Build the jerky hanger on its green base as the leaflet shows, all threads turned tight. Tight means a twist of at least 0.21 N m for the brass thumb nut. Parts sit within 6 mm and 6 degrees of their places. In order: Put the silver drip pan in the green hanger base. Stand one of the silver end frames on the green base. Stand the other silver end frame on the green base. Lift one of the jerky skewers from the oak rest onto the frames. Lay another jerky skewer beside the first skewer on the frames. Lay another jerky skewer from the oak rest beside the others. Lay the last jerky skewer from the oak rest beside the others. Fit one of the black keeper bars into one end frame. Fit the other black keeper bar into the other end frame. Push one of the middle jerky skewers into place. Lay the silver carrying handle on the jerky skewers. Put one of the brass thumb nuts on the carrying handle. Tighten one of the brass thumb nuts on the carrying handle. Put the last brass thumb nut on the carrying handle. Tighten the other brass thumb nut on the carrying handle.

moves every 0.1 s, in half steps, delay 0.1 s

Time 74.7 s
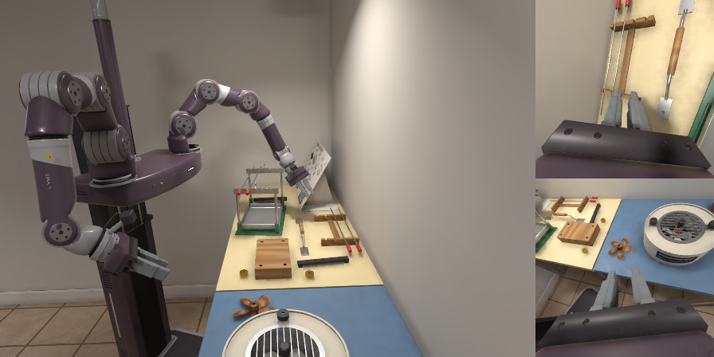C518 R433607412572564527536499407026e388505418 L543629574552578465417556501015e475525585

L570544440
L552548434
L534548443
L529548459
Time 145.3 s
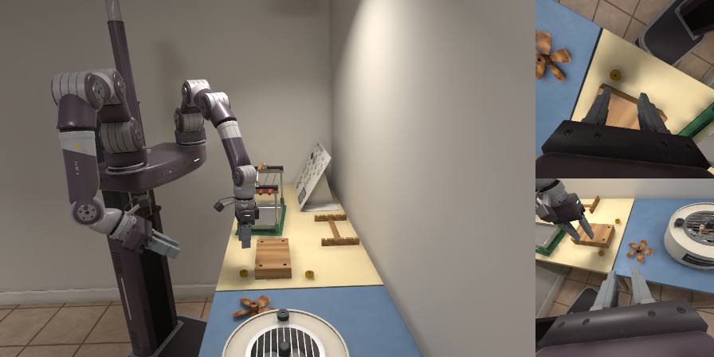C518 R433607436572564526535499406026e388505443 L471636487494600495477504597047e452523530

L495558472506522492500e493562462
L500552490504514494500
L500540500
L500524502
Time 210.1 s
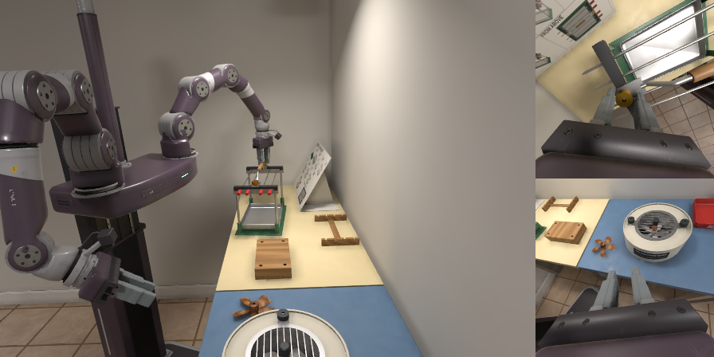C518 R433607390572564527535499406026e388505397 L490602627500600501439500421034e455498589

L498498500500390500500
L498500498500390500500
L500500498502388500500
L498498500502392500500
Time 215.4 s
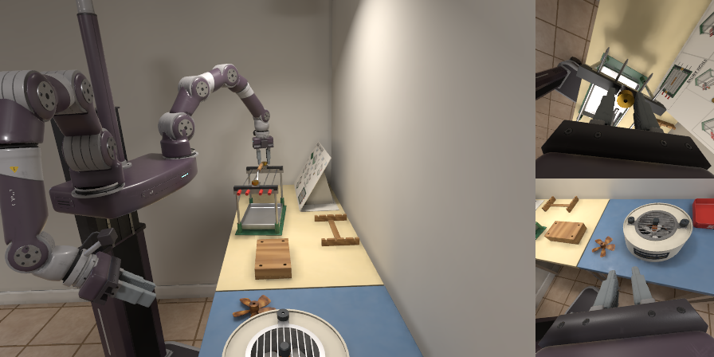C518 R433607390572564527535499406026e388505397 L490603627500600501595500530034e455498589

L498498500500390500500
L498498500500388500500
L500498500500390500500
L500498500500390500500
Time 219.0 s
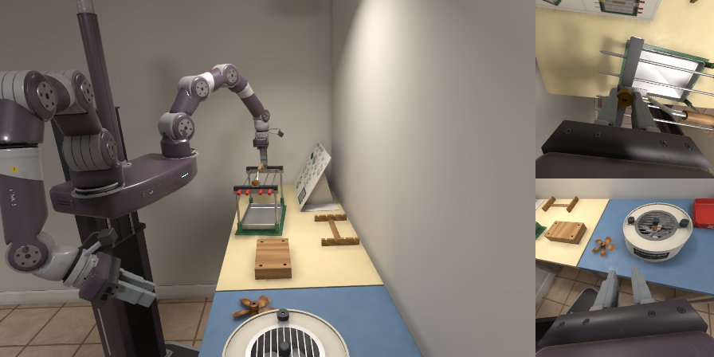C518 R433607390572564527535499406026e388505397 L490603627501600501490501400027e455498589

L498498500500610500500
L498500498500610500500
L498500498500612500500
L496498498498610502500
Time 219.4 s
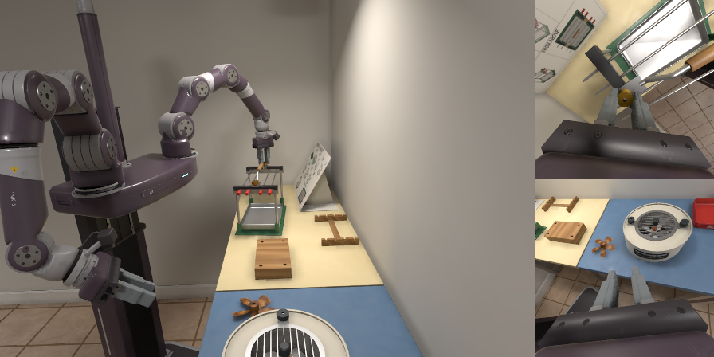C518 R433607390572564527535499406026e388505397 L490603627500600501414501449027e455499589

L496498498498610502500
L496500498500612502500
L496500498500612502500
L496500498500612502500
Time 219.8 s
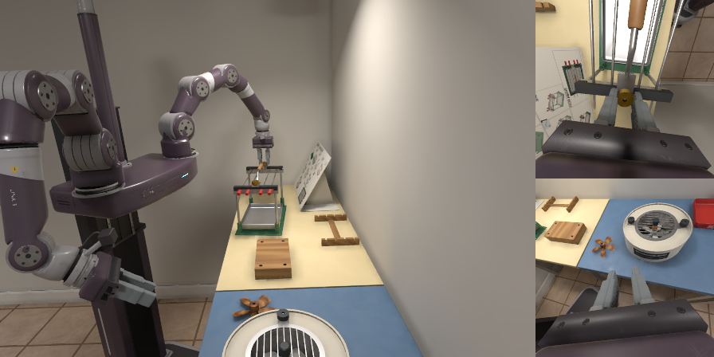C518 R433607391572564527535499406026e388505397 L490603627501600501402500519027e455498589

L496500500500610502500
L496500500500612502500
L496500500500612502500
L494500500500612502500
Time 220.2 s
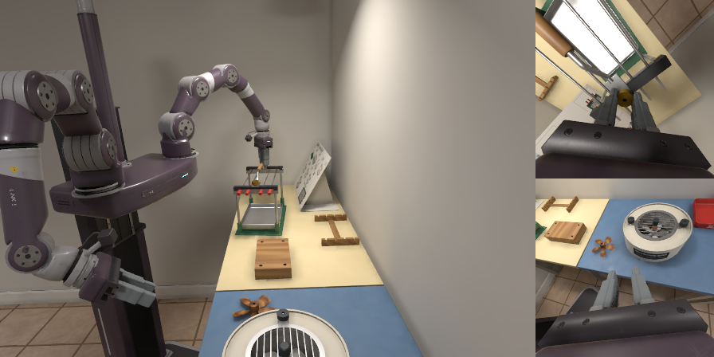C518 R433607390572564527535499406026e388505397 L490603627501600501457500590027e455499589

L494500500500610502500
L494500500500610502500
L496500500500610502500
L496500500500612502500
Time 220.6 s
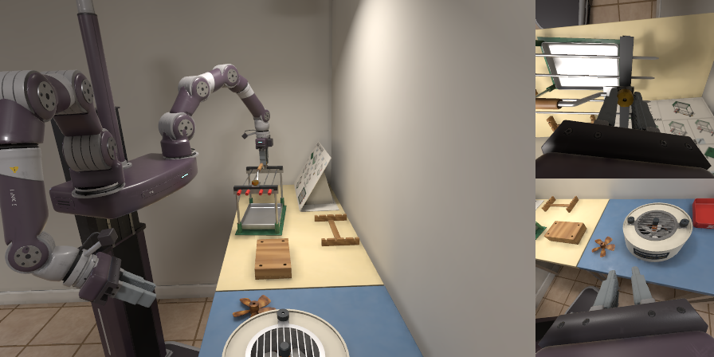C518 R433607390572564527535499406026e388505397 L490603627500600500538499593027e455499589

L496500500500610502500
L494500500500610500500
L494500500500612500500
L496500500500612502500
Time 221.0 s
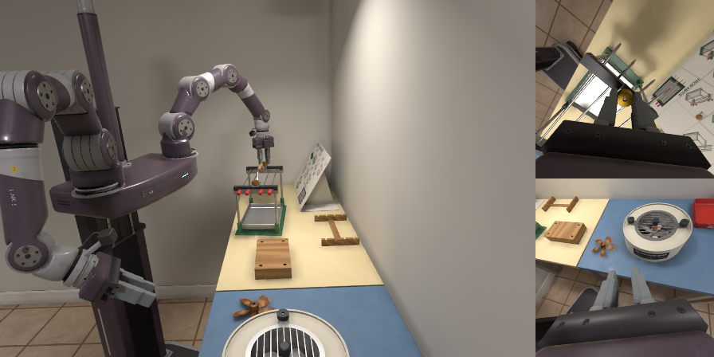C518 R433607390572564527535499406026e388505397 L490603627500600500590499544027e455499589

L496500500500610502500
L496500502500608500500
L496498500500572500500
L496498500500530500500
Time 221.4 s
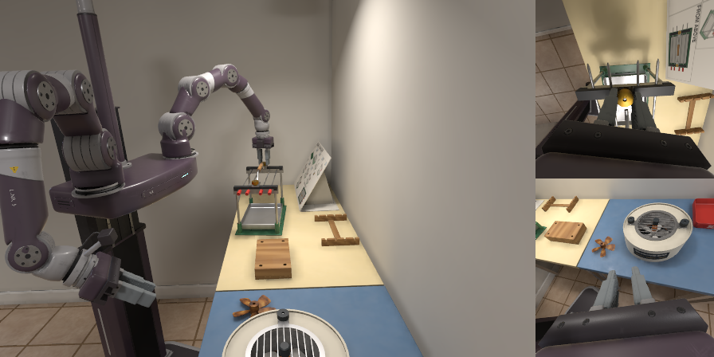C518 R433607390572564527535499406026e388505397 L490603627501600500590500457027e455499589

hold
hold
L498498500500498502510
L498498500500498502507
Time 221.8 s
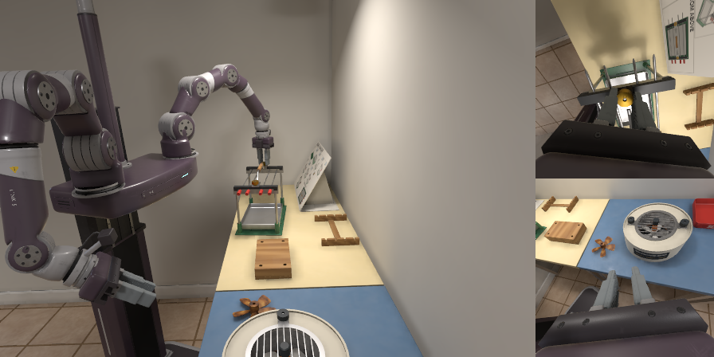C518 R433607390572564527535499406026e388505397 L490603627500600500587500451032e455499589

L498498500500496500500
L498500500502462500500
L498500500502418500500
L498498500500396500500
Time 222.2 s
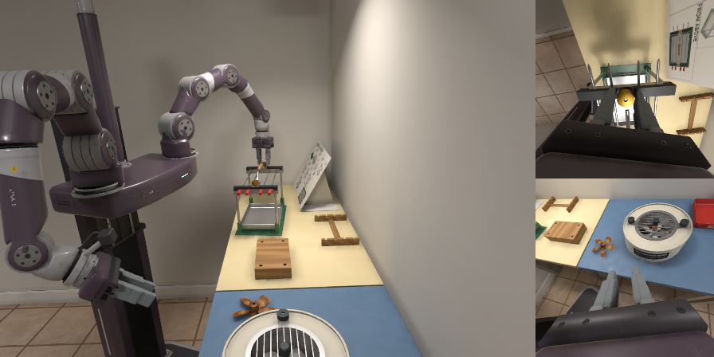C518 R433607390572564527535499406026e388505397 L490603627500600501596501471034e455499589

L498496502500390498500
L498498502500388498500
L498498500500390500500
L500498498500390500500
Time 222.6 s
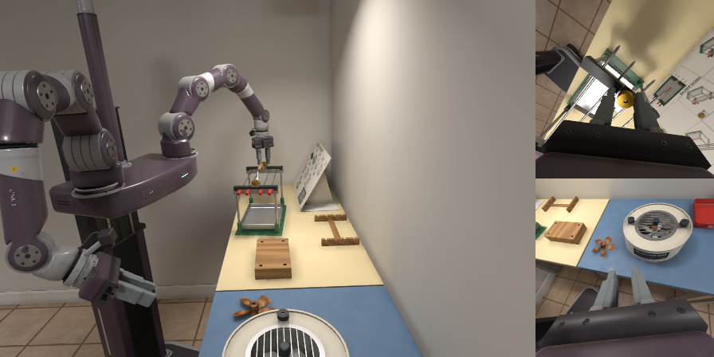C518 R433607390572564527535499406026e388505397 L489603627500600501587499550034e455499589

L500498498500388500500
L498500500500388500500
L498500500500388500500
L498498500500390500500
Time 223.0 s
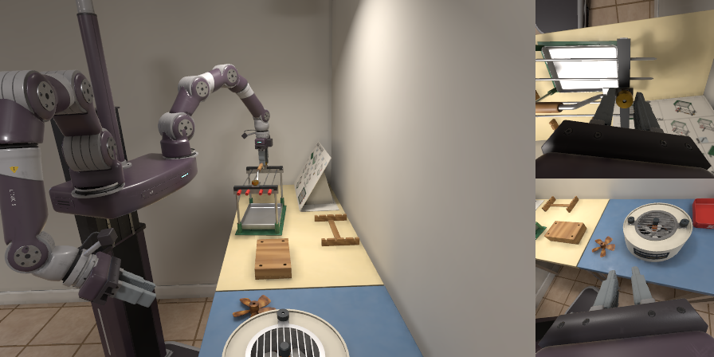C518 R433607390572564527535499406026e388505397 L490603627500600501521499598034e455499589

L500498500500390500500
L500498500500390500500
L498498498500390500500
L498498498500390500500
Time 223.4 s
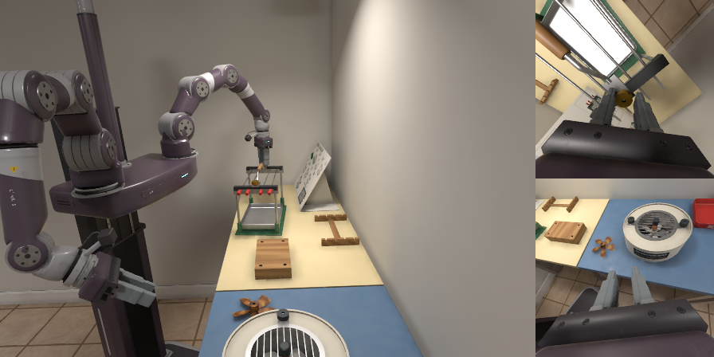C518 R433607390572564527535499406026e388505397 L490603627500600501442499582034e455499589

L498498500500388500500
L498500500502388500500
L498500500502388498500
L500498498500390498500
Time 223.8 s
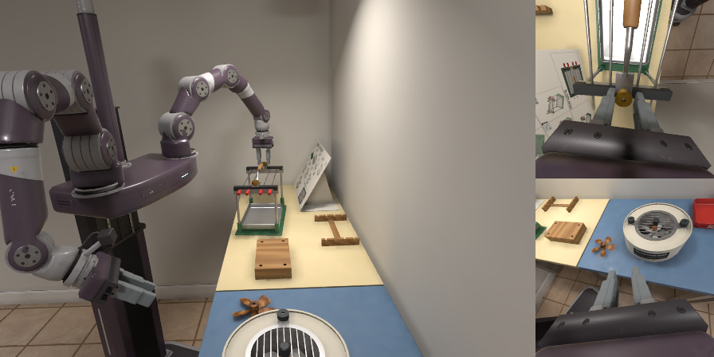C518 R433607390572564527535499406026e388505397 L490603627500600501401499511034e455499589

L500498500500390500500
L498498500500388500500
L498498500500388498500
L498498500502388498500
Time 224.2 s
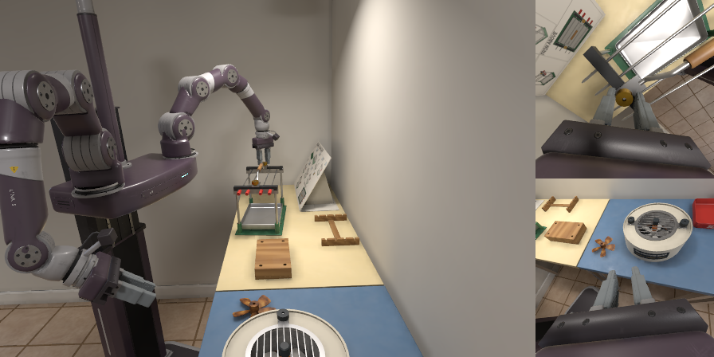C518 R433607390572564527535499406026e388505397 L490603627500600500425500434034e455499589

L500498500502390500500
L500498498500390500500
L498498498500390500500
L498498500500390500500
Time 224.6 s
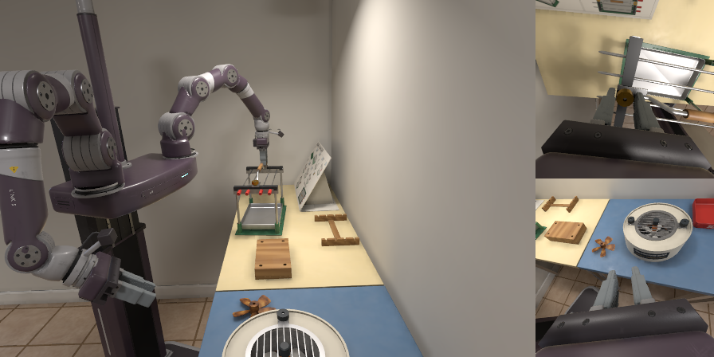C518 R433607390572564527535499406026e388505397 L490603627500600500498500400034e455499589

L498498500502392500500
L498500500502426500500
L500500500500468498500
L500498500
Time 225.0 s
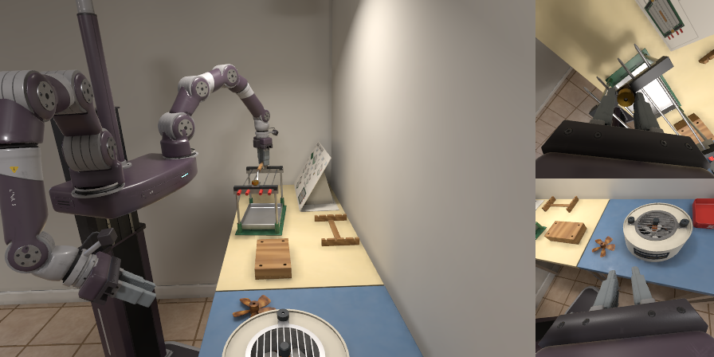C518 R433607390572564527535499406026e388505397 L490603627500600501558501418034e455499589

L498498500500500500466
hold
hold
hold
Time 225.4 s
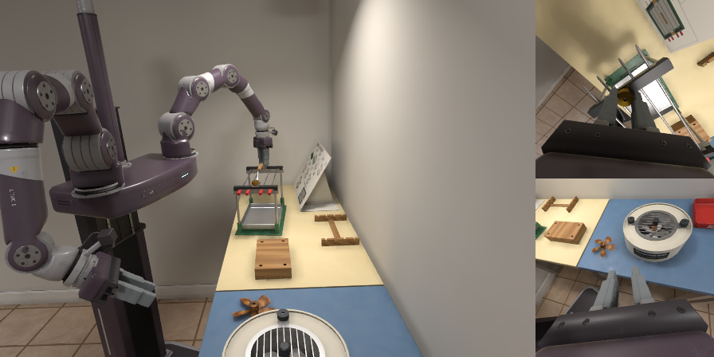C518 R433607390572564527535499406026e388505397 L490603627500600501559500419026e455499589

L498498500500504500500
L498498500500538500500
L498498500500582500500
L498498500500604500500
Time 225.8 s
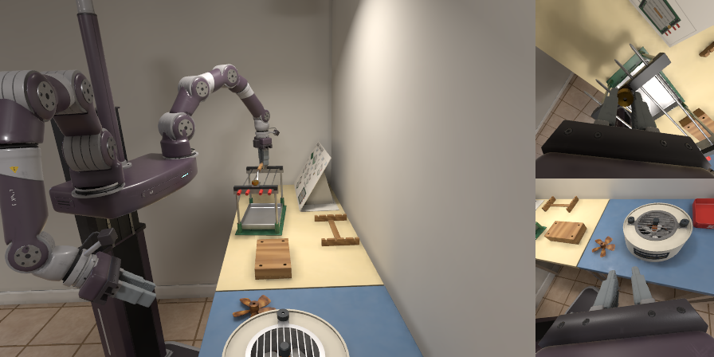C518 R433607390572564527535499406026e388505397 L490603627500600501541500409026e455499589

L498498498500610500500
L498498498500612500500
L498498498500612502500
L498498500500610502500
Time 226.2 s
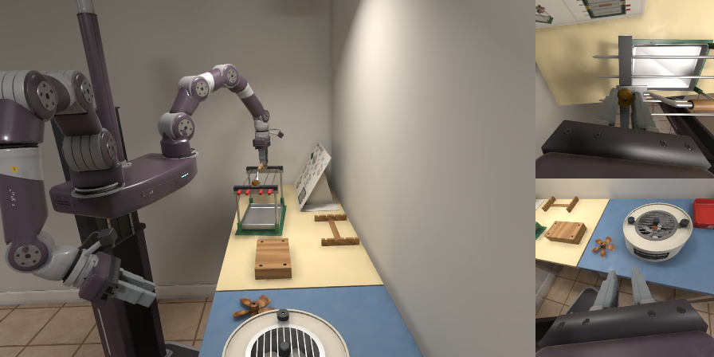C518 R433607390572564527535499406026e388505397 L490603627501600501461501408026e455499589

L498498500498612502500
L498498500498610500500
L498498498498610500500
L498498498500612502500
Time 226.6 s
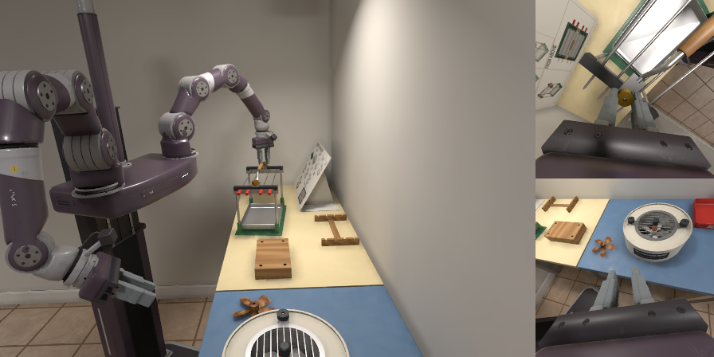C518 R433607390572564527535499406026e388505397 L490603627500600501410501457026e455499589

L496498498500610502500
L496498498500612502500
L496498498500612502500
L494498498500610502500
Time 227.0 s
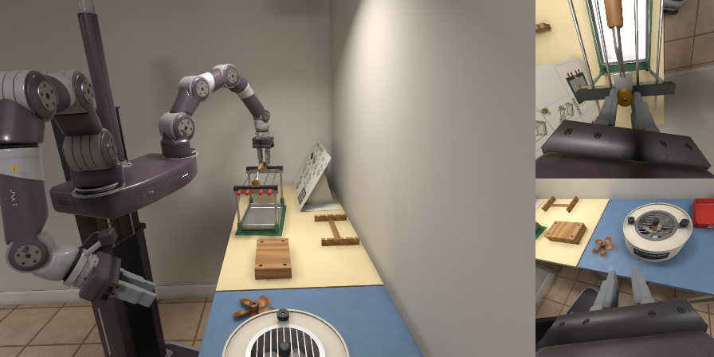C518 R433607390572564527535499406026e388505397 L490603627501600501412500548026e455499589

L494498498500610502500
L494498500500612502500
L494500500500612502500
L494500500500610502500
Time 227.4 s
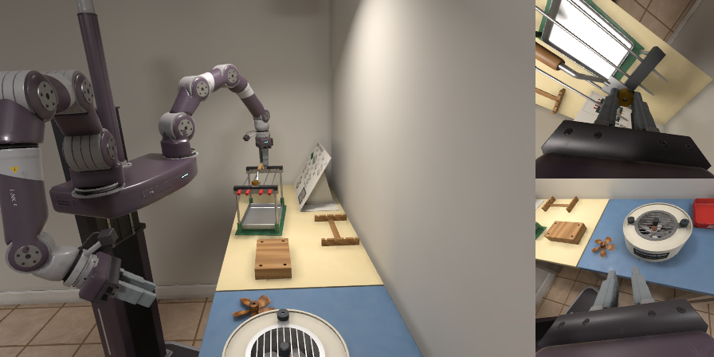C518 R433607390572564527535499406026e388505397 L490603627501600500476500597026e455499589

L494500500500610502500
L494500502500612502500
L494500502500612502500
L494500500502612502500
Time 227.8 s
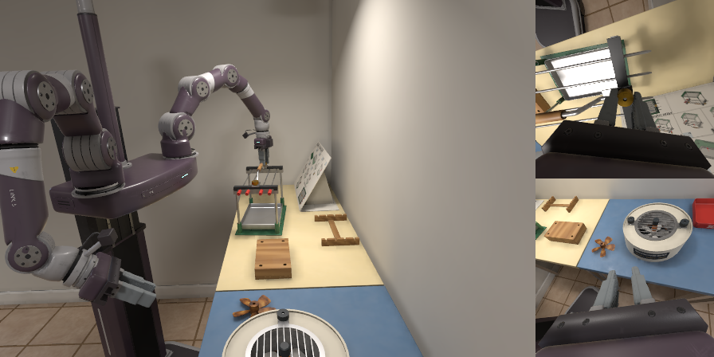C518 R433607390572564527535499406026e388505397 L490603627501600500556500583026e455499589

L496500500502610502500
L496500500500610502500
L496500502500610502500
L496498502500612502500
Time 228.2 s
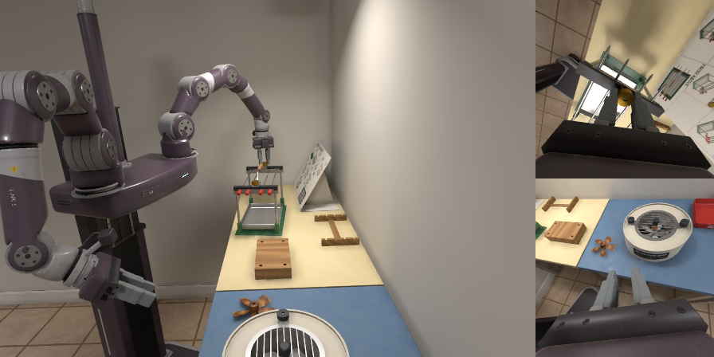C518 R433607390572564527535499406026e388505397 L490603627500600501599499515026e455499589

L496498500500608502500
L496498500500574500500
L496498500500532500500
hold
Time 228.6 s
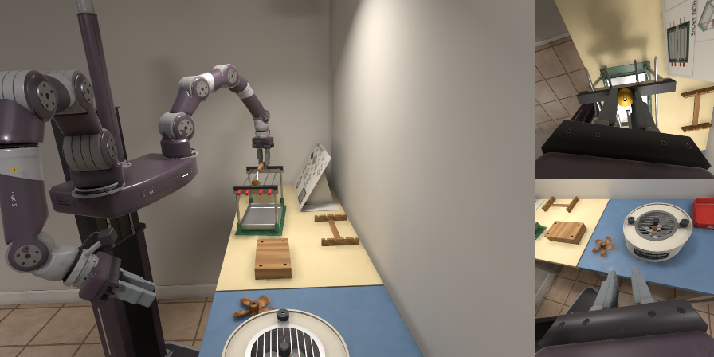C518 R433607390572564527535499406026e388505397 L490603627501600501588500453026e455499589

hold
L496498500500498502510
L496498500500498502508
hold
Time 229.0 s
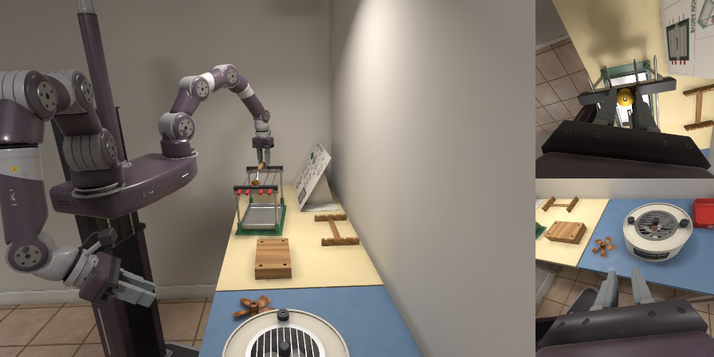C518 R433607390572564527535499406026e388505397 L490603627500600500588500453036e455499589

hold
L500498500500498500500
L500498500500464500500
L498498500500422500500
